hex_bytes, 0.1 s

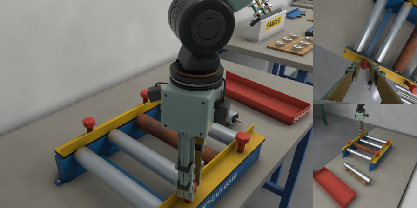R 67 462 458, 1 100 0, 41 0 91, 33. Base. Camera 611, 0 51 86, 100 1 0

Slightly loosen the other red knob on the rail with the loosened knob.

8008008007FD8005FFFF6800800800
